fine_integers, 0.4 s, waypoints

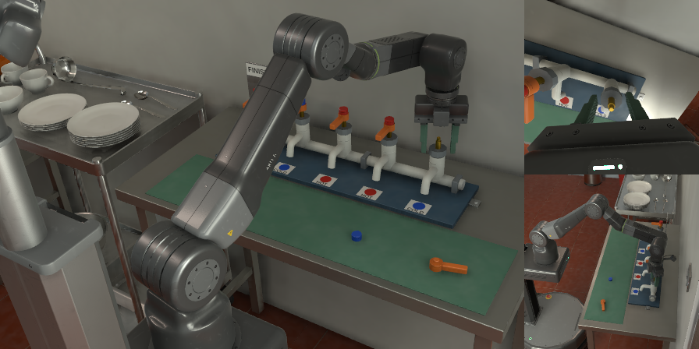R 733 -181 112, 0 0 -100, 38 -92 0, 52. Base. Camera -482 -611 894, 66 51 -55, 56 -82 -9
73303,-18120,11217,30796,6123,-42,5189,0,0,0

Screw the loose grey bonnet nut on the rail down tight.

73248,-18057,11153,25929,17733,-49,3289,-15,2,-1
